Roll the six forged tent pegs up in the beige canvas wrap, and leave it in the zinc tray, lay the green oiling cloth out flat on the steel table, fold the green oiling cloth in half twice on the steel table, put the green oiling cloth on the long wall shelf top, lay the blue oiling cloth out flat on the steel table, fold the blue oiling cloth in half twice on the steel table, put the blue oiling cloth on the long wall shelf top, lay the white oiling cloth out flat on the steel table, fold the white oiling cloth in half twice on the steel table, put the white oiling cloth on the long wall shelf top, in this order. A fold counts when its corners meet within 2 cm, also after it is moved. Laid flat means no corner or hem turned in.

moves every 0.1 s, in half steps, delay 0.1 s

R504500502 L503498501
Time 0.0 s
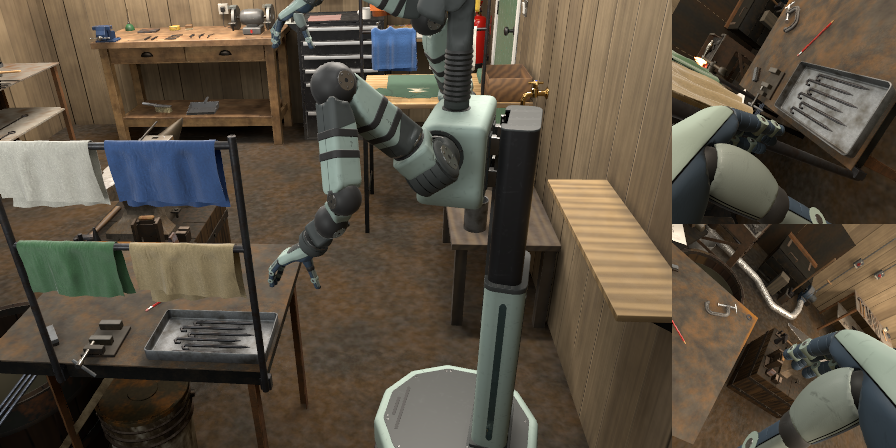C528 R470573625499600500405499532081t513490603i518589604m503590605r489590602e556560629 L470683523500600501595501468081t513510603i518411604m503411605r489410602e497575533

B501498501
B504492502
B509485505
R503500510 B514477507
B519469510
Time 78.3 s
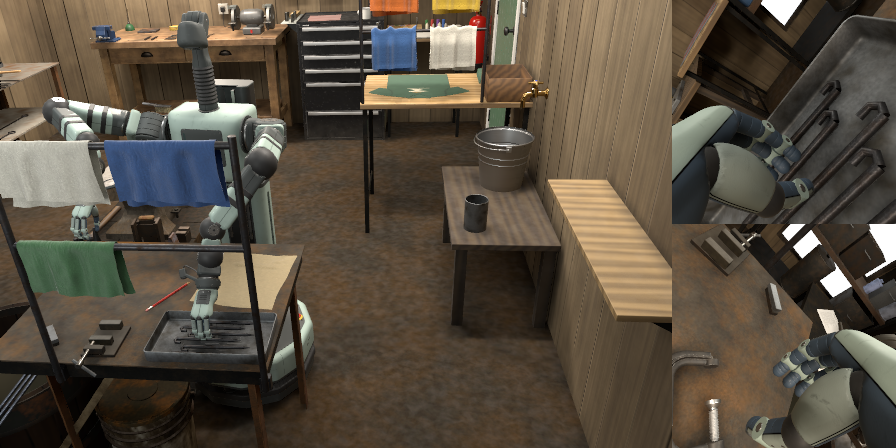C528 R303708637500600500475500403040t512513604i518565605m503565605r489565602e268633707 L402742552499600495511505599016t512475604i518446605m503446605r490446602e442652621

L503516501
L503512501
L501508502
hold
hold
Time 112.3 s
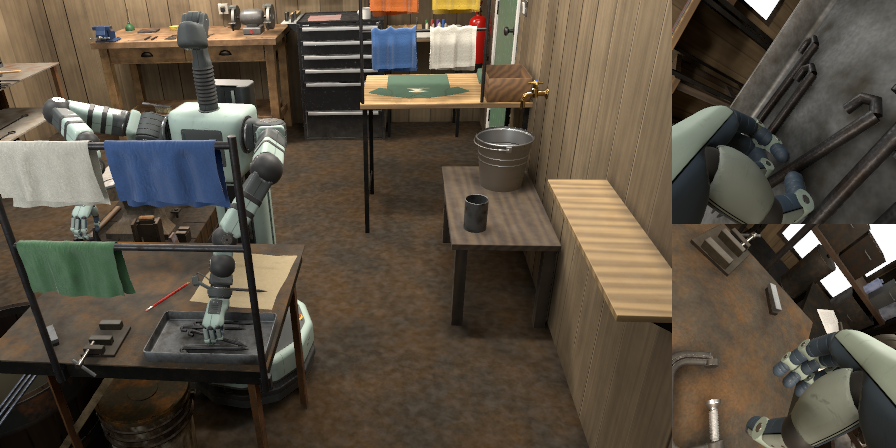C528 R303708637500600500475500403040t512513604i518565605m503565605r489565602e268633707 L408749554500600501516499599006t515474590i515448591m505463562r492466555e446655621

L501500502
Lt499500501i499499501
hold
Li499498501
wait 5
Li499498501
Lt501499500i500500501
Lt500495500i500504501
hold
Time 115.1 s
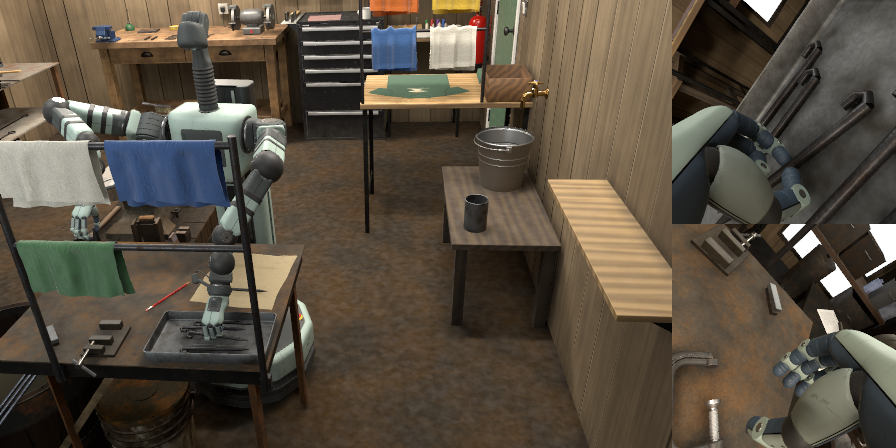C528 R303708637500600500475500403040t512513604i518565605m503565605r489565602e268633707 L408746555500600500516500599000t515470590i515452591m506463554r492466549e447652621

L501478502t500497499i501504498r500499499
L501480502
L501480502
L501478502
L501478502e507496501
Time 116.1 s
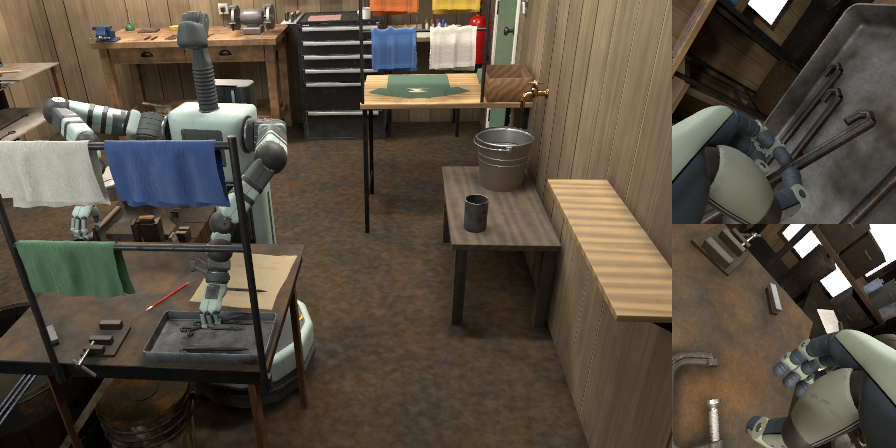C528 R303708637500600500475500403040t512513604i518565605m503565605r489565602e268633707 L408736554500600500516500599000t515470590i516453591m506462554r492464548e450646622

L501480502
L503480501
L503480501
L501480502
L499482503
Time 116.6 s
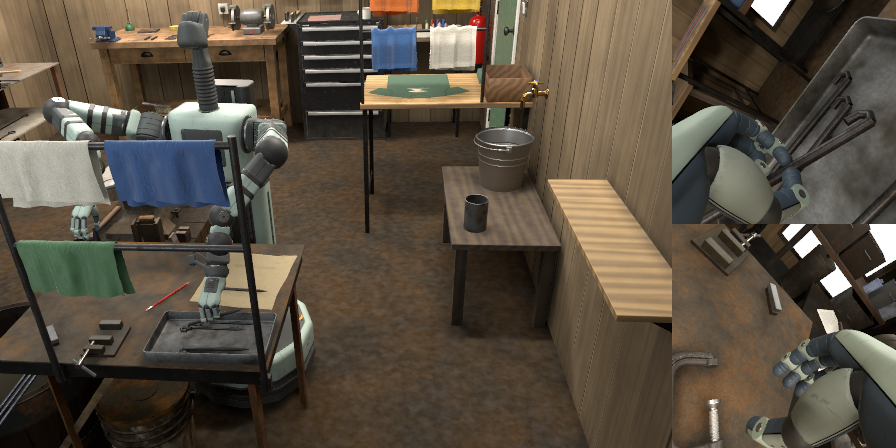C528 R303708637500600500475500403040t512513604i518565605m503565605r489565602e268633707 L408732554500600500516500599000t515470590i516453591m506462554r492464548e450643622

hold
L501496502
hold
hold
L501494506
L502490512
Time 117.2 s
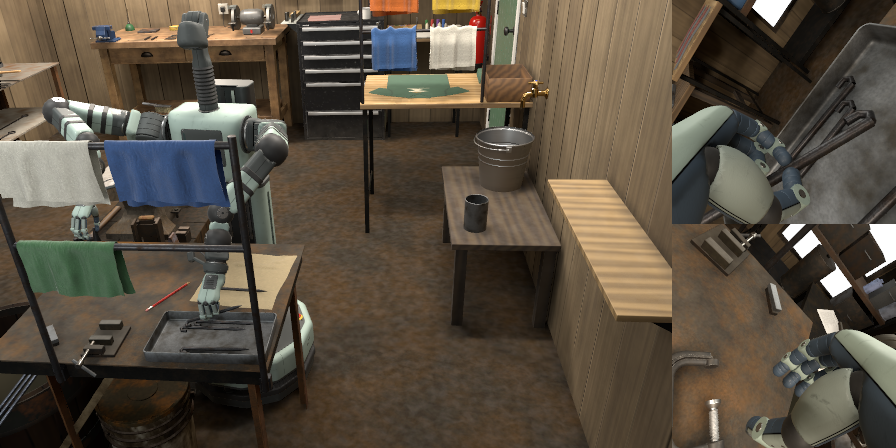C528 R303708637500600500475500403040t512513604i518565605m503565605r489565602e268633707 L408730554500600500516500599000t515470590i516453591m506462554r492464548e451641623

L505486520
L506484531
L507488544
L506492552500502500500
L508496560
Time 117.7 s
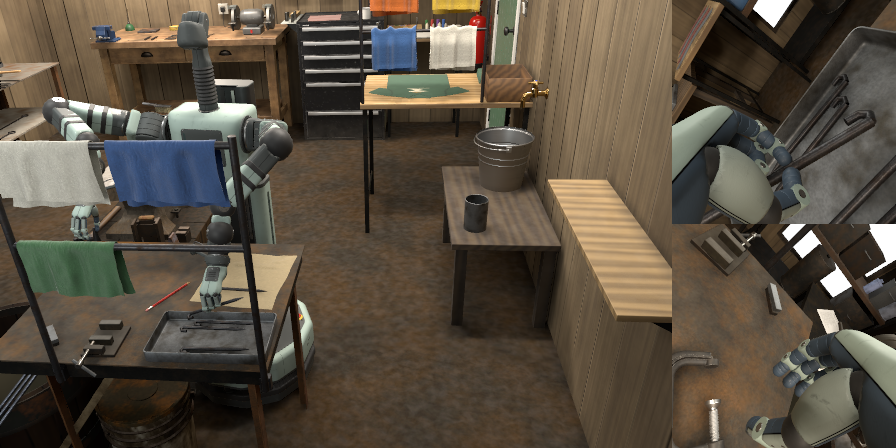C528 R303708637500600500475500403040t512513604i518565605m503565605r489565602e268633707 L409727562500600500516500599000t515470590i516453591m506462554r492464548e456637625

L509496564500502500500
L507498565500502500500
L507498565500502500500
L506500568500502500500e524496510
L507502569500502500500
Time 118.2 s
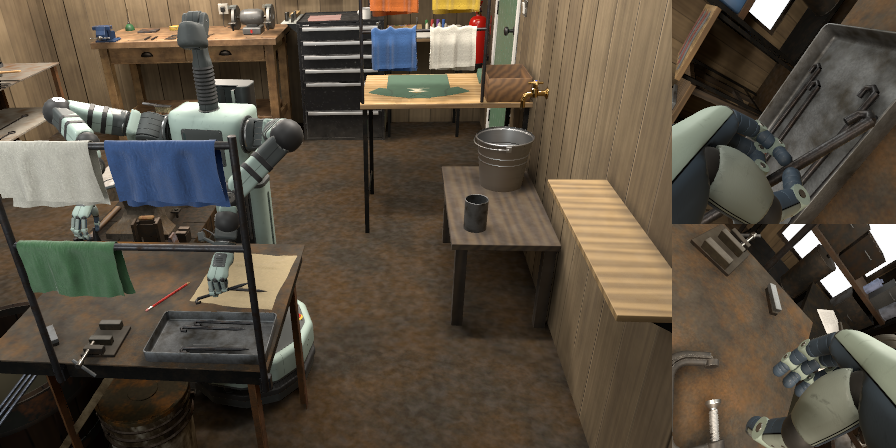C528 R303708637500600500475500403040t512513604i518565605m503565605r489565602e268633707 L411726579500600500518500598000t515470590i516453591m506462554r492464548e463633628

L505506573500502500500
L505508578500504500500
L506512579
L505514578500502500500
L503516574500502500500
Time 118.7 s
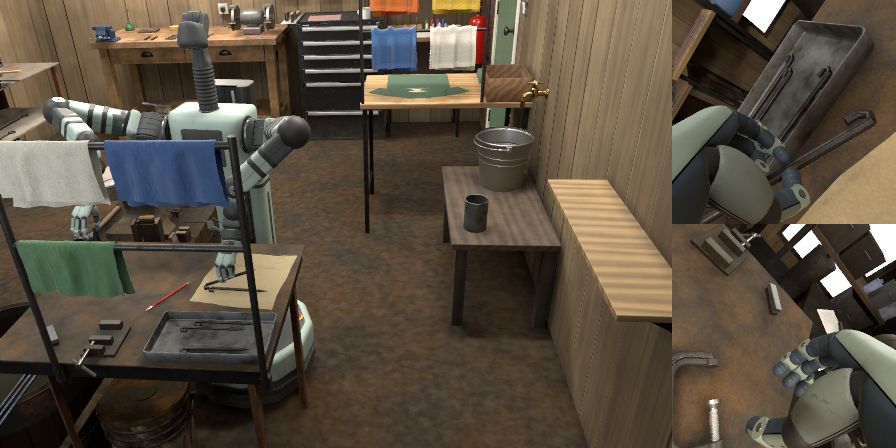C528 R303708637500600500475500403040t512513604i518565605m503565605r489565602e268633707 L412729597500600500520500598000t515470590i516453591m506462554r492464548e466632630

L502518568500502500500
L502520556500504500500e482514489
L501520546e489522488
L501520530502502499500
L501522518
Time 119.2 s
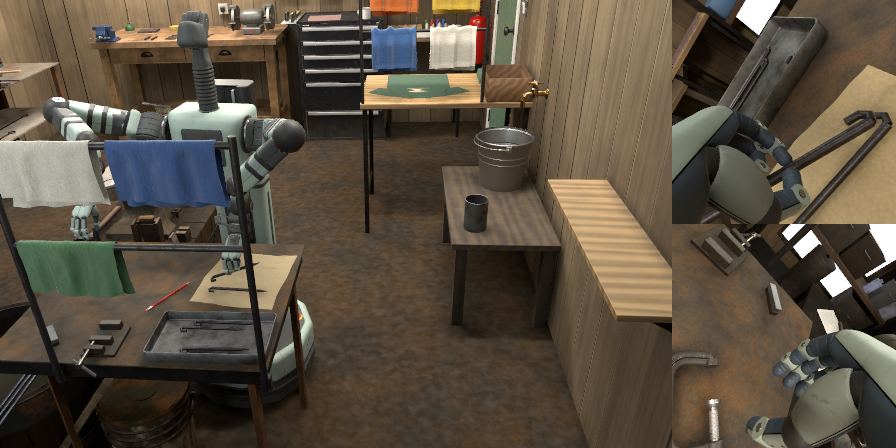C528 R303708637500600500475500403040t512513604i518565605m503565605r489565602e268633707 L413734614500600500523500597000t515470590i516453591m506462554r492464548e462636627

L501524506
L502524503
L503524501
L503522501
L503520501
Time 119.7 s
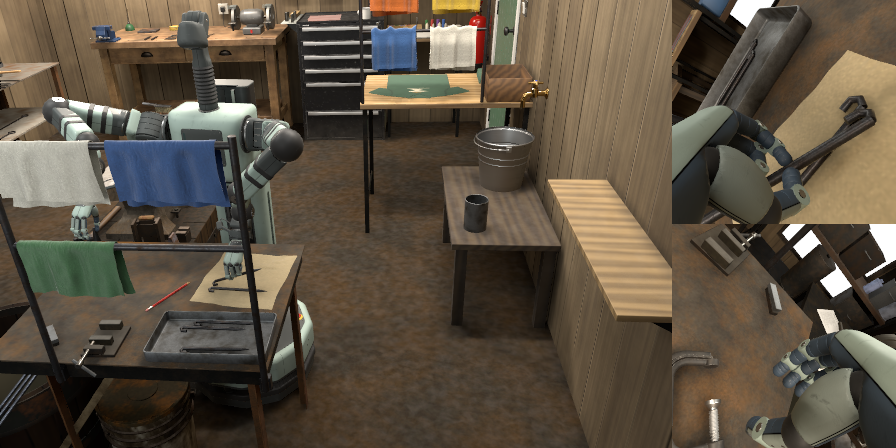C528 R303708637500600500475500403040t512513604i518565605m503565605r489565602e268633707 L413740615500600500523500597000t515470590i516453591m506462554r492464548e461640625

L503518501
L505518502
L504516500
L504514500
L505510502
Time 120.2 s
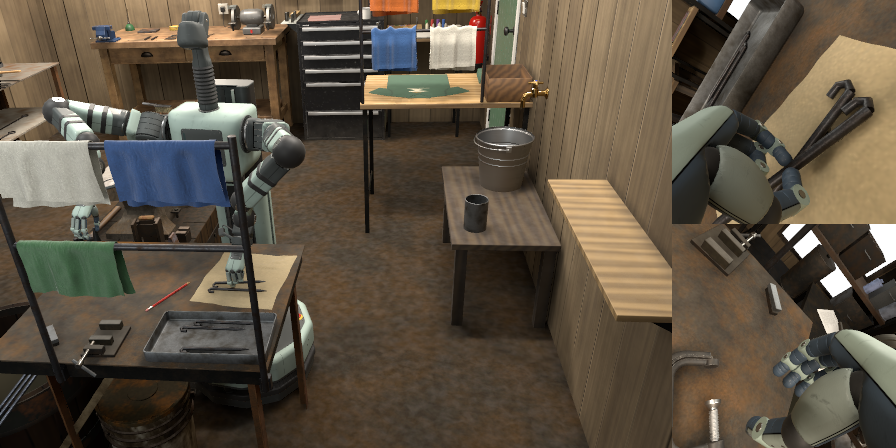C528 R303708637500600500475500403040t512513604i518565605m503565605r489565602e268633707 L414746615500600500523500597000t514470590i516453591m506462554r492464548e462645625

L504506502
hold
L501500502
hold
hold
Lt500498500i500502499
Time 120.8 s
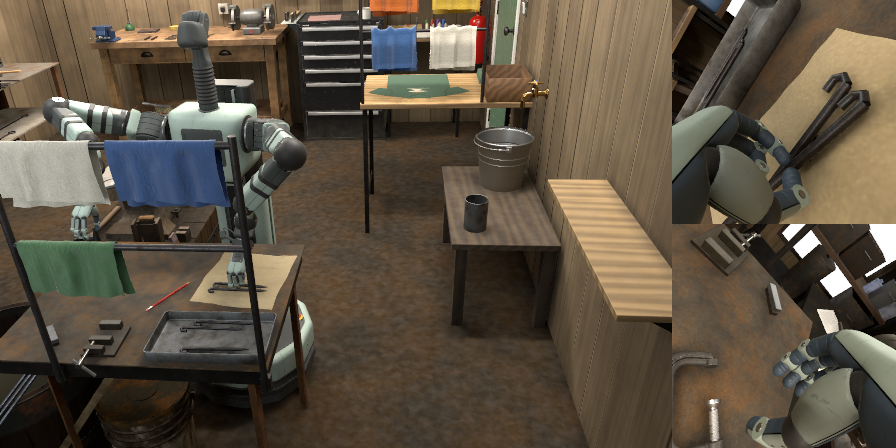C528 R303708637500600500475500403040t512513604i518565605m503565605r489565602e268633707 L414748615500600500523500597000t514470590i516453591m506462554r492464548e463646625

Lt500501500i500501500
Li500499500
hold
Lt500503500i500496500m500500502r500501501
Lt500503500i499496500m500501502r500501502
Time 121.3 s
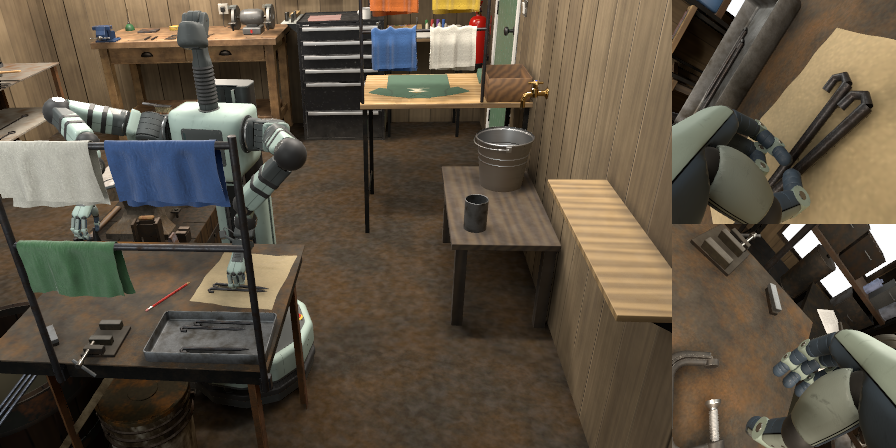C528 R303708637500600500475500403040t512513604i518565605m503565605r489565602e268633707 L414747615500600500523500597002t514471590i516451591m506462554r492465548e463646625

Li499496500m500501504r500501504
Lm500500505r500501505
Lm500500505r500501504
Lr500500503
Lr500500502
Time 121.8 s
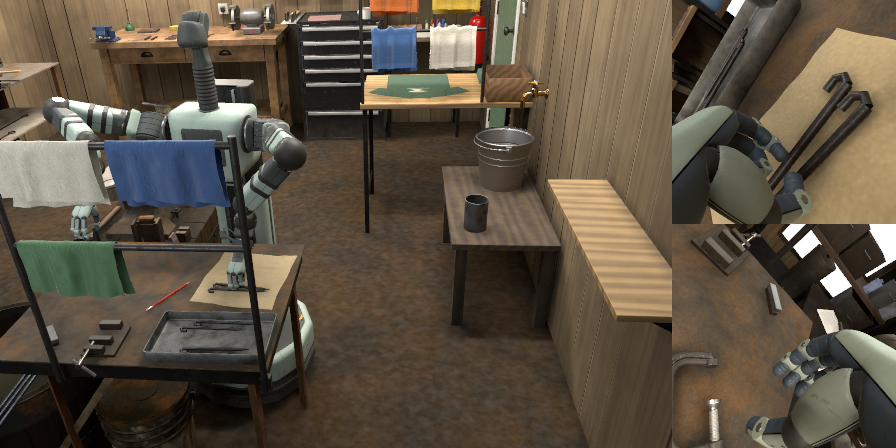C528 R303708637500600500475500403040t512513604i518565605m503565605r489565602e268633707 L414747615500600500523500597006t514474590i515447591m506463560r492466554e463646625

Lm500500501
hold
L501496502
L501492502
L500484500
L500474500
L500468500498500501500
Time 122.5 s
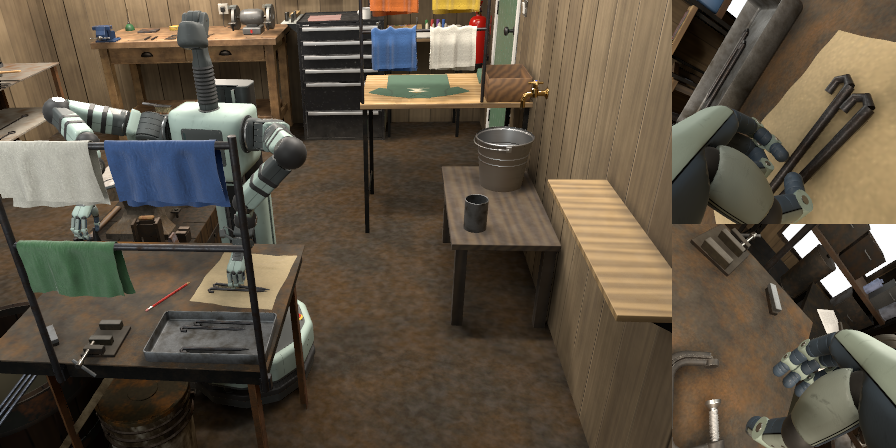C528 R303708637500600500475500403040t512513604i518565605m503565605r489565602e268633707 L414745615500600500523500597006t514474590i515447591m506463562r492466555e463643625

L498464501
L501468497
L500474491500498500500
L499480478500496500500e507492505
L499484462500494500500e507492505
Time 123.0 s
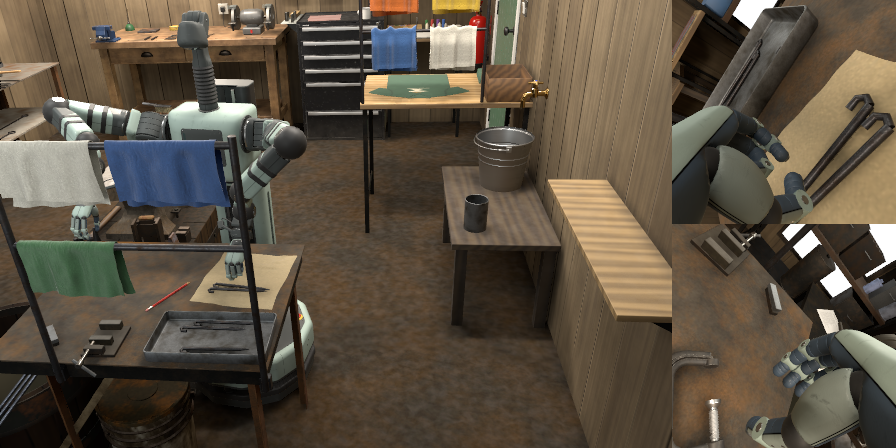C528 R303708637500600500475500403040t512513604i518565605m503565605r489565602e268633707 L414738614500600500522500597006t514474590i515447591m506463562r492466555e463638627

L499486445500494500500e505490504
L497486433500494500500e499490503
L494486425500494500500e498496501
L494488421500494500500
L493490419498494501500
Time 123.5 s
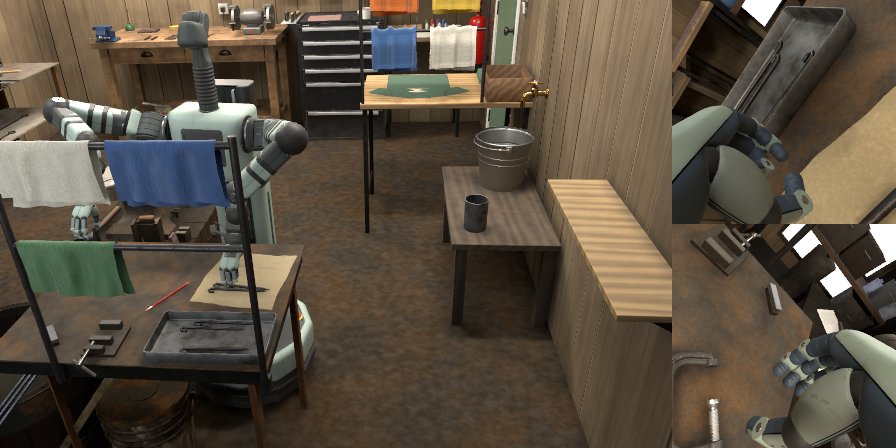C528 R303708637500600500475500403040t512513604i518565605m503565605r489565602e268633707 L413734598500600500517500599006t514474590i515447591m506463562r492466555e464636628

L492492417498494501500
L494494421498494501500
L495498427498494501500
L495500430494496501500
L494502428491498500500
